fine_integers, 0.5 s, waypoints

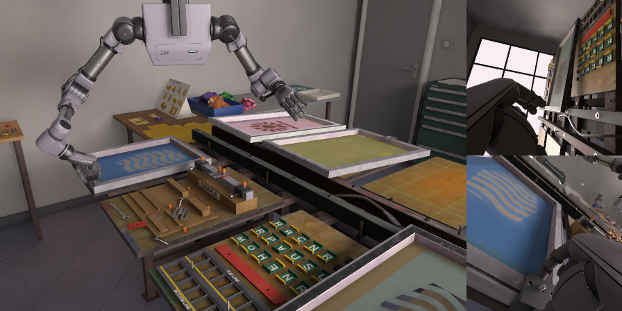R 283 -404 44, 1 13 -99, -21 97 12, 23, tips 15 20 124, 23 71 126, 5 45 63, -12 43 56, -28 40 51. L 427 413 282, 42 53 -74, -90 36 -26, 96, tips 15 12 123, 26 -105 124, 5 -106 125, -16 -106 122, -40 -102 103. Base. Camera 1728 -179 668, -90 23 -36, 25 97 0
28309,-40370,4438,-3335,30908,1991,2325,1470,1975,12443,2264,7114,12558,500,4486,6299,-1177,4285,5608,-2764,3967,5123,42669,41324,28187,-14442,19321,2360,9600,1502,1198,12309,2592,-10543,12443,500,-10620,12530,-1612,-10633,12168,-3972,-10203,10318,0,0,0

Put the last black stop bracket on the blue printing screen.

28351,-40263,3676,-3344,30927,1932,764,1601,2949,12306,2170,6181,12373,500,4494,6301,-1168,4294,5611,-2728,3921,5183,42686,41333,28198,-14442,19322,2357,9600,1500,1195,12309,2592,-10540,12444,500,-10617,12531,-1612,-10633,12168,-3972,-10201,10319,8,10,0
